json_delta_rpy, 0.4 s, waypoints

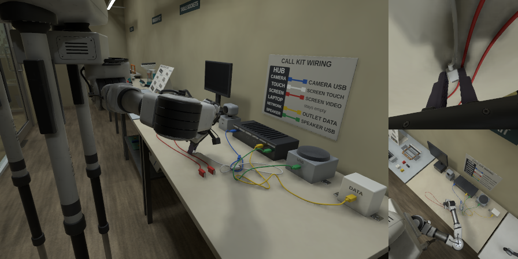R 537 80 20, -18 40 -90, -71 -68 -17, 19. Base. Camera 331 -759 425, 23 91 -34, 97 -24 2

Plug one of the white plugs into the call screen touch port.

{"arm": {"position": {"x": 2.1, "y": 4.1, "z": -6.2}, "rotation": {"roll": -6.6, "pitch": 6.3, "yaw": -0.3}, "grip": 0.00}, "base": {"forward": -0.1, "left": 0.0, "turn_left": 0.0}}
